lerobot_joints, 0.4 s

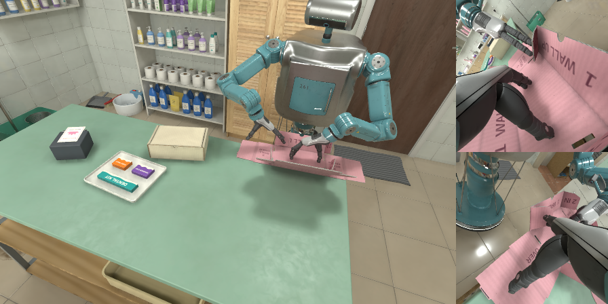R joints 70 36 -57 92 89 -91 -63, 494 -159 820, 7 -16 -98, -37 91 -17, 96, tips 16 -13 123, 27 148 91, 5 154 102. L joints 50 23 -41 102 60 -79 -33, 504 55 795, 10 0 -100, -16 99 -2, 96, tips 15 9 122, 21 -106 124, 4 -107 125. Torso joints 207. Base. Camera 1382 25 1465, -73 -28 -63, -38 92 3
{"right_j1.pos": 70.5, "right_j2.pos": 35.7, "right_j3.pos": -56.8, "right_j4.pos": 92.5, "right_j5.pos": 88.7, "right_j6.pos": -91.0, "right_j7.pos": -62.8, "right_grip.pos": 100, "right_thumb_x.pos": 15.7, "right_thumb_y.pos": -12.6, "right_thumb_z.pos": 122.9, "right_index_x.pos": 27.0, "right_index_y.pos": 148.2, "right_index_z.pos": 90.9, "right_middle_x.pos": 5.0, "right_middle_y.pos": 153.6, "right_middle_z.pos": 101.7, "left_j1.pos": 50.5, "left_j2.pos": 22.7, "left_j3.pos": -40.6, "left_j4.pos": 102.0, "left_j5.pos": 60.0, "left_j6.pos": -79.4, "left_j7.pos": -33.2, "left_grip.pos": 100, "left_thumb_x.pos": 15.4, "left_thumb_y.pos": 9.4, "left_thumb_z.pos": 122.3, "left_index_x.pos": 21.4, "left_index_y.pos": -106.1, "left_index_z.pos": 124.1, "left_middle_x.pos": 3.9, "left_middle_y.pos": -106.7, "left_middle_z.pos": 125.3, "t1.pos": 207.5, "forward.pos": 0.0, "left.pos": 0.0, "turn_left.pos": 0.0}

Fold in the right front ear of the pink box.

{"right_j1.pos": 71.1, "right_j2.pos": 34.0, "right_j3.pos": -57.4, "right_j4.pos": 90.6, "right_j5.pos": 89.0, "right_j6.pos": -92.3, "right_j7.pos": -66.6, "right_grip.pos": 100, "right_thumb_x.pos": 15.6, "right_thumb_y.pos": -12.6, "right_thumb_z.pos": 123.2, "right_index_x.pos": 28.9, "right_index_y.pos": 152.8, "right_index_z.pos": 82.5, "right_middle_x.pos": 4.1, "right_middle_y.pos": 153.5, "right_middle_z.pos": 102.0, "left_j1.pos": 50.4, "left_j2.pos": 22.5, "left_j3.pos": -41.2, "left_j4.pos": 101.3, "left_j5.pos": 59.7, "left_j6.pos": -79.6, "left_j7.pos": -33.4, "left_grip.pos": 100, "left_thumb_x.pos": 15.5, "left_thumb_y.pos": 7.7, "left_thumb_z.pos": 123.4, "left_index_x.pos": 21.6, "left_index_y.pos": -105.5, "left_index_z.pos": 123.9, "left_middle_x.pos": 4.8, "left_middle_y.pos": -105.2, "left_middle_z.pos": 126.1, "t1.pos": 207.1, "forward.pos": 0.0, "left.pos": 0.0, "turn_left.pos": 0.0}
